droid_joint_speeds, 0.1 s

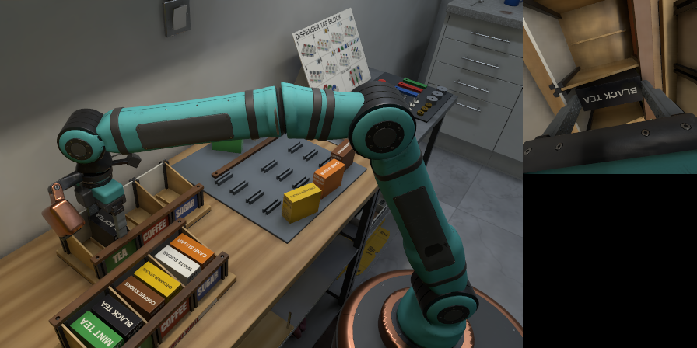R joints -41 25 76 0 79 -52, 692 557 97, 0 0 -100, -100 -5 0, 91. Camera 20 881 780, 48 -62 -62, -77 -64 5

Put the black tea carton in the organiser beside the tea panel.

[0.00, 0.01, 0.00, -0.01, 0.00, 0.01, 0.15]
